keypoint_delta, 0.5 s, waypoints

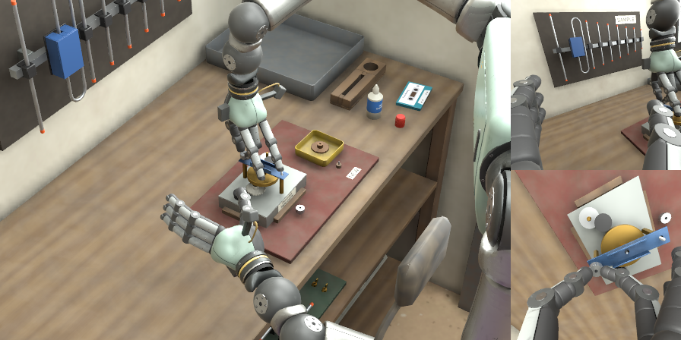R -37 1128 1373, 0 100 0, 58 0 -82, 9, tips 0 -13 144, 23 93 137, 0 13 146, -23 92 137. L -97 1024 1099, -51 -14 85, 81 24 53, 126, tips 0 76 145, 23 -74 147, 0 -74 147, -23 -74 147. Base. Camera 1249, -1 65 76, 100 1 0

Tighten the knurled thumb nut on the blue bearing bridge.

R499501500527501493474500505t500503499i500500500m500492497r500500500 L499500500 B500500500
